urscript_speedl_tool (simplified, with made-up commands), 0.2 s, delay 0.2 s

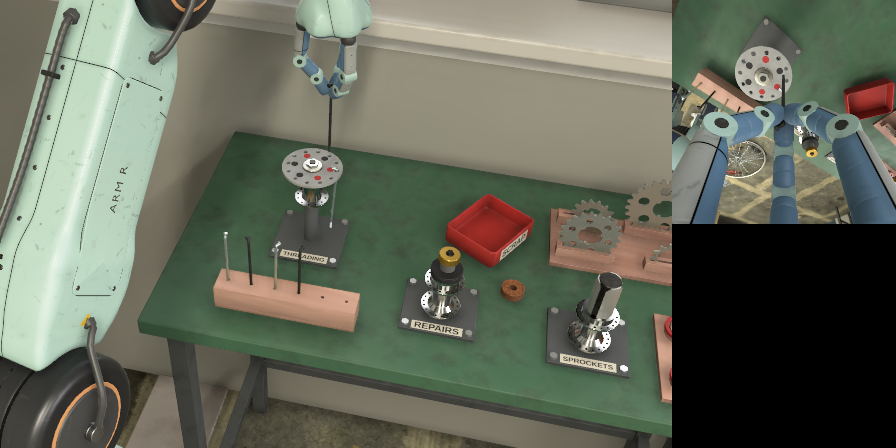R 18 607 931, 1 100 -1, 100 -1 -3, 0, tips 0 -8 146, 6 4 146, -8 4 146. Camera 872, 3 68 74, 100 -4 0

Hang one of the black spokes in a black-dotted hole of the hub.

speedl(in_tool([0.005, -0.001, -0.001, -0.01, 0.00, 0.06]), a=5)
rq_move(255)
set_thumb([0.000, -0.005, 0.005])
set_index([0.008, -0.001, 0.009])
set_middle([-0.009, 0.004, 0.009])
